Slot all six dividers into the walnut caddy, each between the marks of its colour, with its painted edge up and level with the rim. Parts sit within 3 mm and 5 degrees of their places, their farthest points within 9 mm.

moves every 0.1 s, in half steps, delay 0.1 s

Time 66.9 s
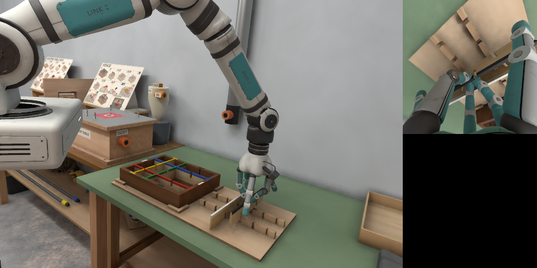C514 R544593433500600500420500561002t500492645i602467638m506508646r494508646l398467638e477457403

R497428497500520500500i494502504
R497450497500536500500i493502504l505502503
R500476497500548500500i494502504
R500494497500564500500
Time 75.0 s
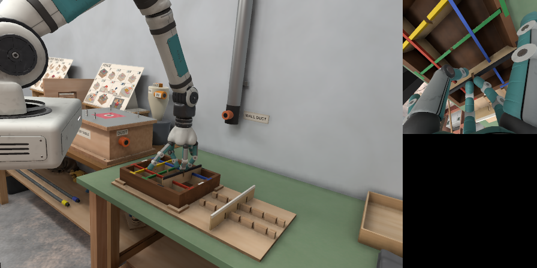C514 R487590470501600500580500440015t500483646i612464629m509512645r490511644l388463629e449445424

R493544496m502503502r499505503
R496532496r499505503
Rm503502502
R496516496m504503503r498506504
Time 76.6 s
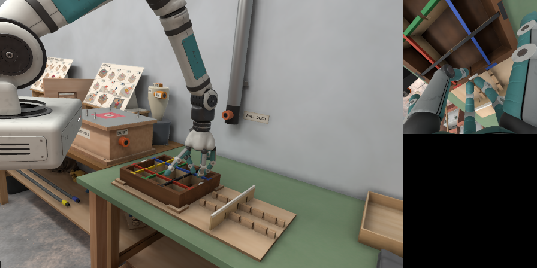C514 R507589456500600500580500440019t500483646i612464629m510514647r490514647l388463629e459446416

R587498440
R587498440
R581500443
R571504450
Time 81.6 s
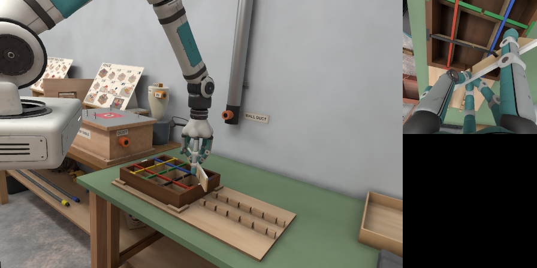C514 R497580464502600500595499531002t500492646i594469644m505507646r494507647l411471645e450439416

R446498536500462500500
R443498536500462500500
R443498536500462500500
R444498535500462500500
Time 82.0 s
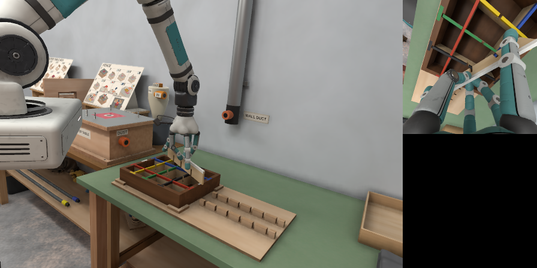C514 R485580472502600500582498557002t500492646i594469644m505507646r494507647l411471645e444439421

R452500530500464500500
R460504525500464500500
R470510518500468500500
R480512511500476500500
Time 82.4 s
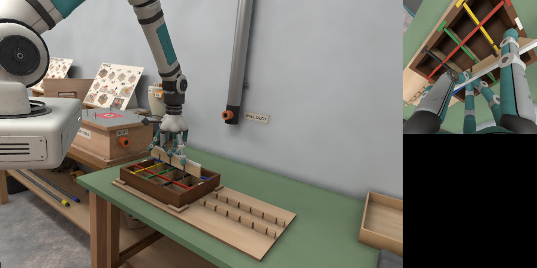C514 R476582478502600500565499576002t500492646i594469644m505507646r494507647l411471645e440439424

R490512504500488500500
R496510499
R497506497
hold
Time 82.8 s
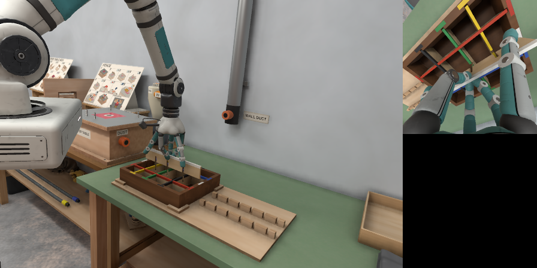C514 R475584479502600500561499579002t500492646i594469644m505507646r494507647l411471645e441441426

hold
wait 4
R497502497497500497500m486481483r516479480
R497506497496500496500
R497510497
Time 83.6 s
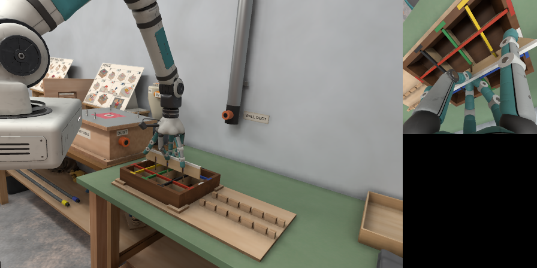C514 R475585479503600499561499579002t500492646i594469644m506507646r494507647l411471645e440442427

R499510499499500499500
R499508499
R497504500501498501500
R499504501503498503500
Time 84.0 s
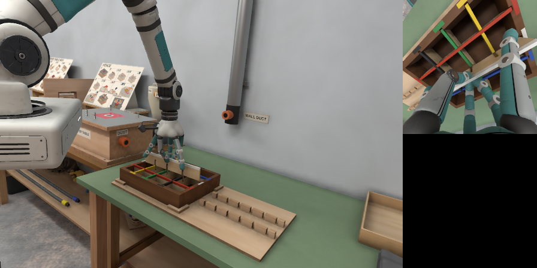C514 R475587479504600497561500580002t500492646i594469644m506507646r494507646l411471645e441443428

R501506499503498503500
R503508497503498503500
R501512496503500503500
R499514496
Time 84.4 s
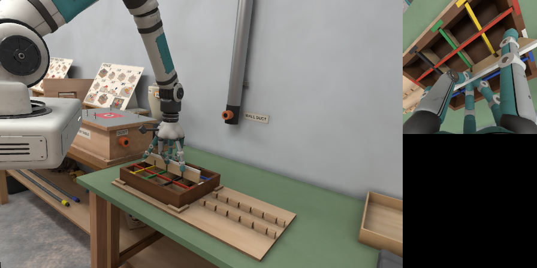C514 R475589480502600499559499580002t500492646i594469644m506507646r494507646l411471645e442444428

R499518496
R499516496
R499514496
hold
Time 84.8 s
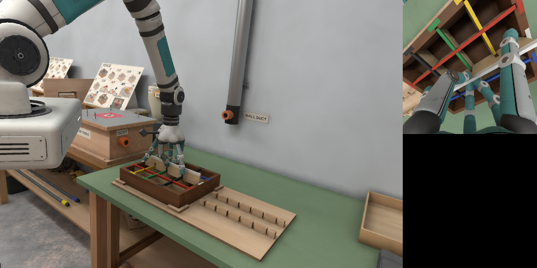C514 R475591480501600500560499580002t500492645i594469644m506507646r494507646l411471645e443446429

hold
hold
hold
Rt500520486i504499497m489485488r512483486
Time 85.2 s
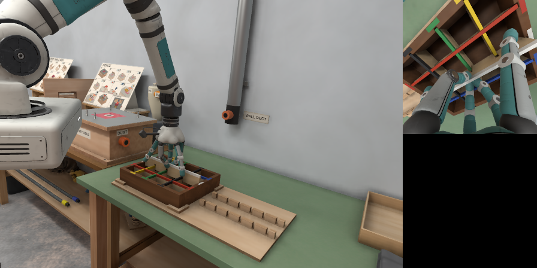C514 R475592479501600500560499580002t500492645i594469644m506507646r494507646l411471645e443446430

Rt500507496i502499499m496495497r504494496
Rt500499500i501500500m500501500r500501500
hold
Rt500500499m500500499r500500499
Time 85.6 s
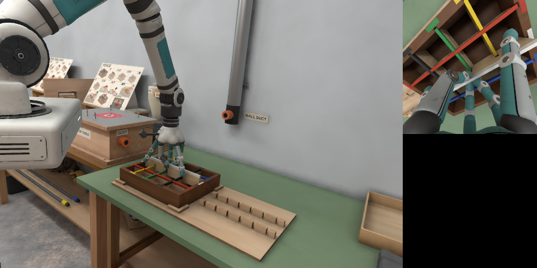C514 R475592479501600500560499580005t500490646i595469644m507509647r494509647l411471645e443446430

Rt500500499m500500499r500500499
Rt500497499i503499498m501502499r498502499l496499498
Rt500493500i508497495m503504500r497504500l489496494
Rt500493501i512496491r497504500l487495492
Rt500496501i511496491l485495490
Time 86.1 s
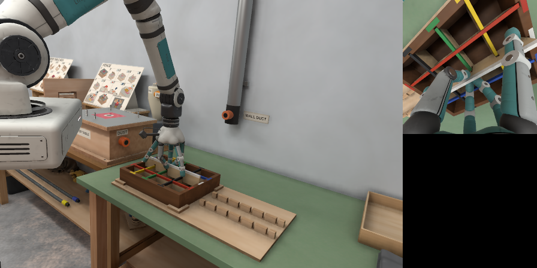C514 R475593479501600500560499580013t500485646i599468640m509511646r491511646l405469642e443446430

Ri507498495m501502500l488496491
Ri506498495l490497492
Ri504499497l493498494
R499496499i505498495
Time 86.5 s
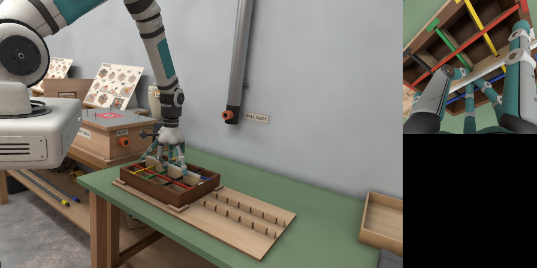C514 R475593479501600500560499580018t500483646i607465635m510514646r490513647l391465632e443446430

R499490499i506498495
R499480499i504499496
R497472497
R494472491i504499496
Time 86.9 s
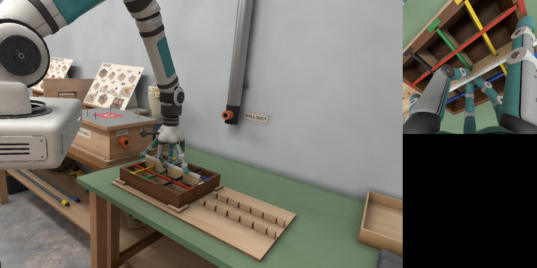C514 R475590479501600500560499580018t500483646i610465632m510514646r490513647l388464630e442444428

R489480486500502503500i502499498
R489492486
R492504489
R494516494i504499496
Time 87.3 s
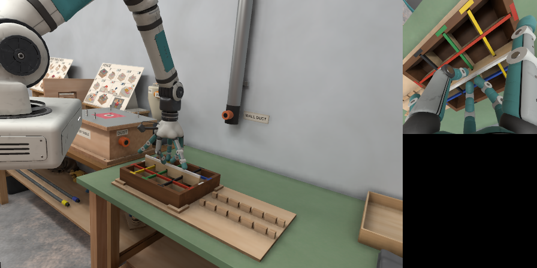C514 R473587477500600500560500580018t500483646i609465632m510514646r490513647l388464630e441442426

R497528497
R497532497
R497532497i503499497
R497534494500500500500m502503502r500503501
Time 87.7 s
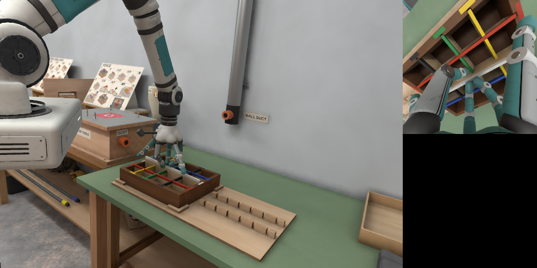C514 R473592477500600500560500580016t500483646i610465632m509512645r490512646l388464630e443445429

R497534494m502503503r500503502
R497524494m501504503r499504502
hold
Rt500498502r498504503
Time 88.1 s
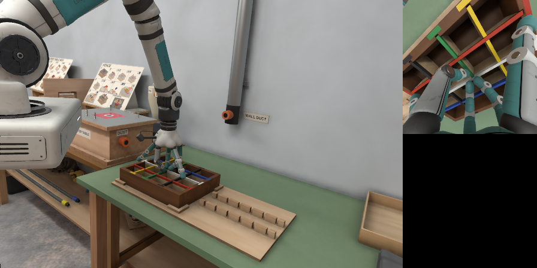C514 R473595477501600501560499580014t500485645i610465632m510512645r491512645l388464630e444447430

Rt500497502m502505503r498505503
R497514494t500494503m503508503r496507503
R497502494t500489503m506512503r494511503
R497486494500500500500t500483503m509516503r490516503
R500456497504500499500t500479502i504499496m512518502r488518502
R503426500509500494500t500487499m508510499r492511499
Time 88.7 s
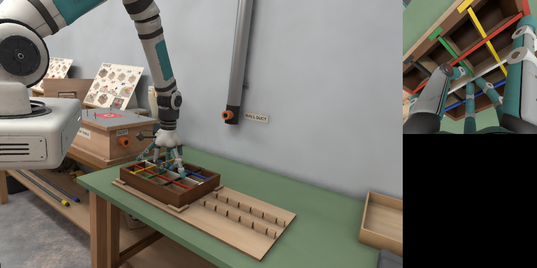C514 R473593477500600501560499580039t500473648i610465632m515523648r485523648l388464630e442444428

R501408501513500490500t500496499m503502499r497503499
R501406504517500489500t500502499i504498496m500498499r500498499
R504414507517500489500
R506428506517500489500i503499497
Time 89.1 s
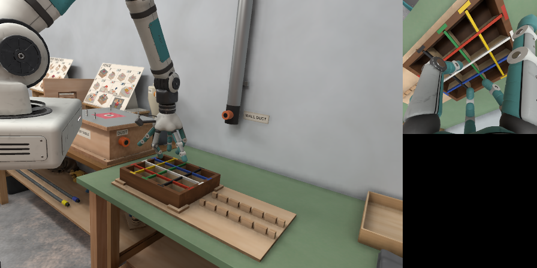C514 R474574478507599511560487579053t500466647i612464631m520528647r480528647l388464630e435431416

R504442507517500489500i500500499
R503454506517500489500
R503470503514500492500i501500499
R501482501511500494500i504499496
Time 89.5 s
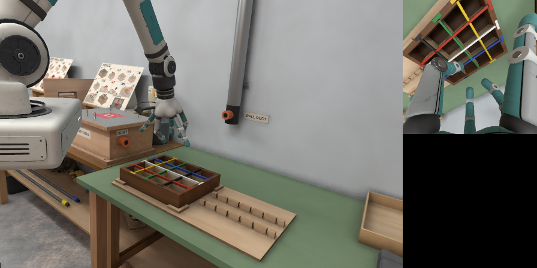C514 R475563481515596523558472576051t500467647i610464632m520527647r480527647l388464630e430425409

R501490501i504499496
hold
Ri503499497
hold
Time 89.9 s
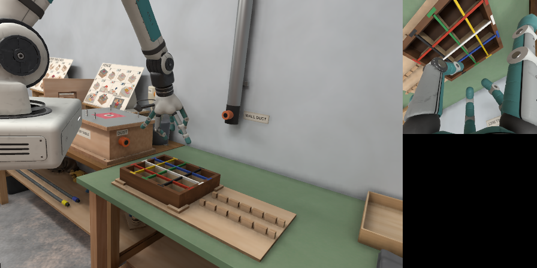C514 R475561481517595526558469575051t500467647i610464632m520527647r480527647l388464630e429425408

hold
hold
hold
hold
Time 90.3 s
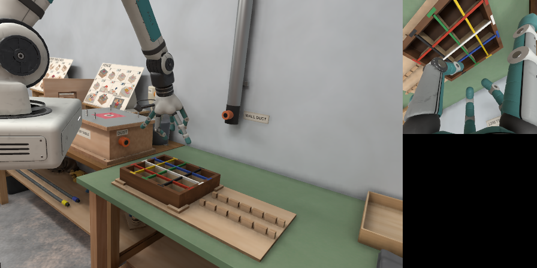C514 R475562481517595526558469575051t500467647i611464631m520527647r480527647l388464630e429425408

hold
hold
hold
